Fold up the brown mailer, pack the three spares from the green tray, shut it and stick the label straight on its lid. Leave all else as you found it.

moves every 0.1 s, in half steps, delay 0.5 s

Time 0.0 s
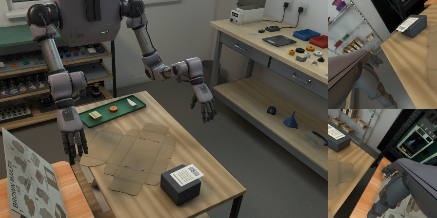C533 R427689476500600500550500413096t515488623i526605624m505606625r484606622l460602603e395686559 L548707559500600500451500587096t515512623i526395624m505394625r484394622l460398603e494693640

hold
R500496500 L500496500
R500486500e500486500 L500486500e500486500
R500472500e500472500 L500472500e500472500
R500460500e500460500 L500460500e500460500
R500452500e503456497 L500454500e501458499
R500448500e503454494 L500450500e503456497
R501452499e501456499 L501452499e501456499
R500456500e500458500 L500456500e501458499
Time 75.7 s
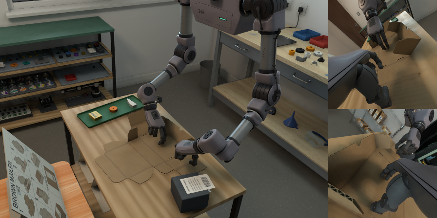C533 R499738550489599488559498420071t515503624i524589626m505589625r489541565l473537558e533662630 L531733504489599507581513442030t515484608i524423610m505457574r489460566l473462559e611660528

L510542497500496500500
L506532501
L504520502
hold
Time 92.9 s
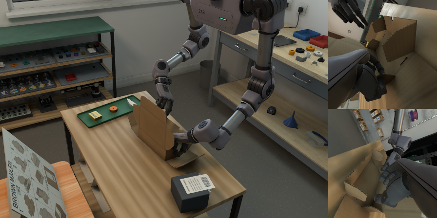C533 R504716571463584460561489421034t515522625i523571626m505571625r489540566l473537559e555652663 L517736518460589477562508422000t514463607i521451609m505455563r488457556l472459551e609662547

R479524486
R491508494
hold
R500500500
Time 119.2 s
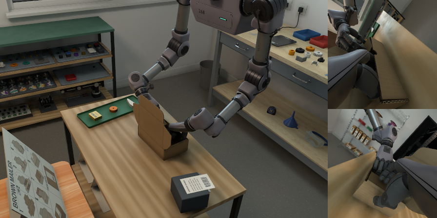C533 R496726568513595471553469421044t515517624i523576626m505576625r489540566l473537560e526661650 L520738541472594482563505423043t515482624i523424625m505424625r489459566l473462559e609660563

R507518500504504535500
R506516501501504532500
R504510502499504521500 Lt505507501i501490501
R501504502
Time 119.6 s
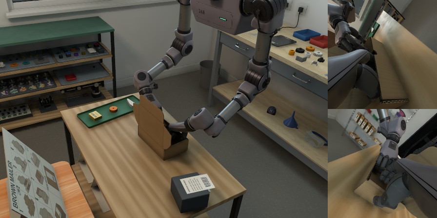C533 R497728568497597477556483419044t515517624i523576626m505577626r489540566l473537560e532660651 L520738541472594482563504423043t515482624i523424625m505424625r489459566l473462559e609660563

hold
Ri500500499
Rt500502500m500497500
R498502504497498500500t500505500i500499500m500494499 Lt505508501
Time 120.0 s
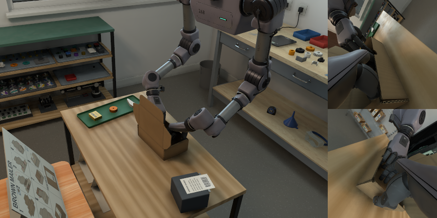C533 R498731567476595479556496417044t515517624i523576626m505577626r489540566l473537560e542659652 L520738541472594482563504423043t515482624i523424625m505424625r489459566l473462559e609660563

R498502507496498501500i500501501m500494500
R496504508494498502500t500504500m500499500
R496504508492498503500t500504500
R496504508491498502500t500504500
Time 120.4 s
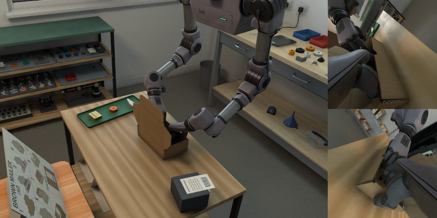C533 R498731567475594479555496417044t515517624i523577625m505576626r489540566l473537560e542659652 L520738541472594482563504423043t515482624i523424625m505424625r489459566l473462559e609660563

R496504508493498500500t499504500 Lt505509501
R496504508494498502500t500504500
R496504508494498502500t500506498i500495499m500494498r500500499l500500499
R496504508494496502500r500500498l500500498
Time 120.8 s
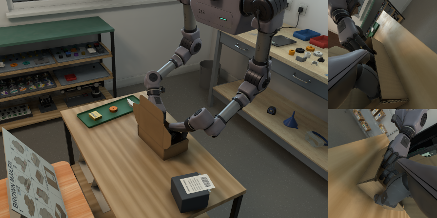C533 R497731568475593474557493418039t515522624i523578626m505574626r489540566l473537560e542659653 L520738541472594482563504423043t515482624i523424625m505424625r489459566l473462559e609660563

R494504509494496502500t500503499 Lt506510501
R494502509491498502500i500495500r500500498
R497502510491498502500t500501500i500496500l500500499
R497504510494498502500
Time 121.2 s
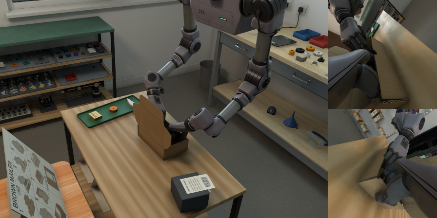C533 R497732569474591468558488420035t515527624i523580626m505575626r489540566l473537560e541658655 L520738541472594482563504423043t515482624i523424625m505424625r489459566l473462559e609660563

R496504511494498502500
R496504511494498502500 Lt506511501
R498502507
Rt500501500 Lt506511500i501490500
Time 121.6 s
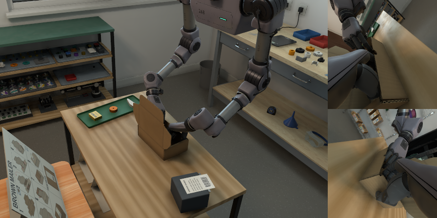C533 R496732570474589463560484421030t515530623i523578625m505573625r489540563l473537558e541658655 L520738541472594482563504423043t515482624i523424625m505424625r489459566l473462559e609660563

Rt500503499i500494499m500495499l500501499 L500500503500500500500
Rt500504499m500494499r500501499
Rt501505499i499493499m500493498 Lt503508500i500498500
Rt501505499m500493498 Lt500504500i499507500
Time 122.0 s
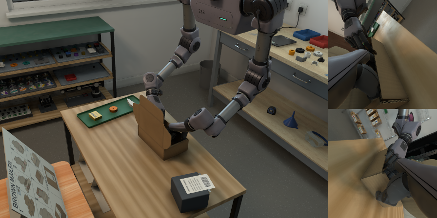C533 R495732571474587458561481423030t515530623i523578626m505573625r489540563l473537557e540658656 L520738541472594482563504423043t515482624i523424625m505424625r489459566l473462559e609660563

Rt501505499i499493499m500493498r500500499l500500499 Lt499503500i499508500
Rt500505499i499493499m500492498 Lt498502501i499506500
Rt500506498i499493499m500492498 L500506497t498500501
R498502497497500500500t500507498i499493499m500492498r500500499 L500514493500500503500t498499500
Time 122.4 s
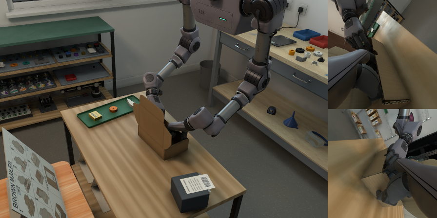C533 R495732571474587458561482423024t515534622i523575625m505571625r489541562l473538556e540658656 L520738541472594482563504422054t520488624i524415625m505424625r489459566l473462559e609660564

R496504495496498501500t501509497i499492499m500492498l500500499 L500524490t498498500i500501500
Rt501510497m500491498 L500526490t497497500
Rt502512496i499492498m500490497r500500499 Lt498498500i500502500m500501500
Rt502513496i499491498 Lt499487498i499507499m500506498r500500498l500500499
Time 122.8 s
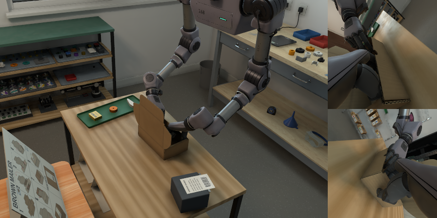C533 R496732571474587458561482423018t516537622i523572625m505568625r489541561l473538555e540658656 L520738541472594482563504423050t518488625i523423625m505424625r489459566l473462559e609660564

Rt502514495i499490498m500489496 Lt501477496i499512498m500510497r500500497l500500497
Rt502515495m500488496 L500524490t502473495i499514498m500510497r500500497
R498502494t502516494i499489498r500501499l500501499 L500522490498502501500t503483497i499511499m500504499r500500497l500500498
R498504494t502517493i499489497m500487495 Lt500499500i499507500m500498501r500500497l500500498
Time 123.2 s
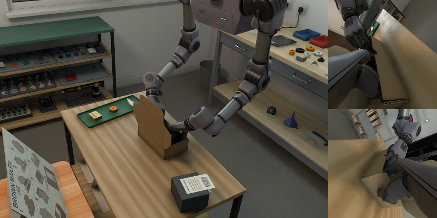C533 R496733571474586456562480424016t515538622i523570625m505567625r488541560l473538555e540658656 L520738541472594481564503424049t516487625i523423625m505424625r489459566l473462559e609660564

R498508494t503518493i499488497m500486495 L506520491t499508502i500503501m500494502r500500497l500500498
R498510494t503519492r500500499 Lt499510502i500501501m500494501r500499497l500500498
R498512494 Lt500510502i500500501m500495501r500499497l500499498
R500514493t504520492i499488497m500485494l500500499 Lt500511503r500499499
